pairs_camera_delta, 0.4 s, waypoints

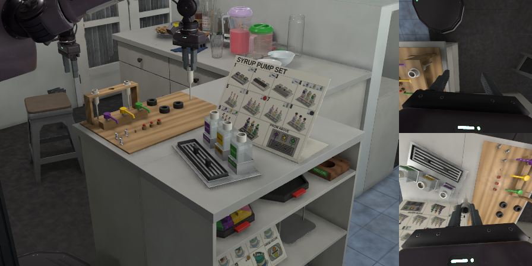R -34 -234 1647, 1 90 43, -82 -24 52, 20. L -529 -251 1939, 1 90 43, -59 -34 73, 76. Base. Camera 783, -1 -90 -43

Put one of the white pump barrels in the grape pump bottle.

R: position x=+89 y=+25 z=-52 rotation rx=+0.0 ry=+0.4 rz=+0.3 grip=-20 | L: position x=+0 y=+0 z=+0 | base forward=+0 left=+0 turn_left=+0.0
